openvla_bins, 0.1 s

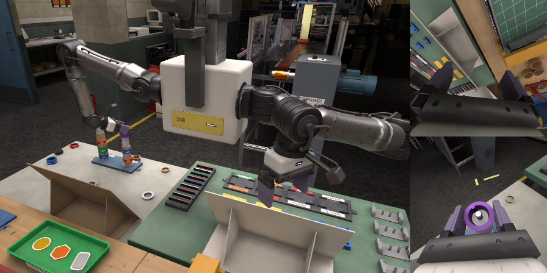R -429 -49 1480, 70 16 69, 61 36 -71, 54. L 174 121 622, -2 90 44, -88 20 -44, 94. Base. Camera 865, 2 -90 -44

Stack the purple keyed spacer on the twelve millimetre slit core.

128 137 132 128 128 128 113 128 128 128 128 128 128 255 128 128 128
